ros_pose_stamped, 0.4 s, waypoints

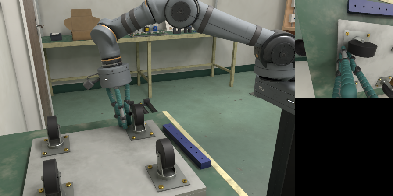R 610 -124 827, -12 10 -99, -74 65 16, 18. Base. Camera 754 651 1215, -26 -90 -36, -96 29 -2
pose: {position: {x: 0.6097, y: -0.1243, z: 0.8266}, orientation: {x: 0.412, y: -0.908, z: -0.073, w: 0.034}}
gripper: {position: 0.0181}
base: {forward: 0.0000, left: 0.0000, turn_left: 0.000}

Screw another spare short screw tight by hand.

pose: {position: {x: 0.6124, y: -0.1174, z: 0.8270}, orientation: {x: 0.718, y: -0.692, z: -0.055, w: 0.057}}
gripper: {position: 0.0296}
base: {forward: 0.0000, left: -0.0001, turn_left: 0.000}
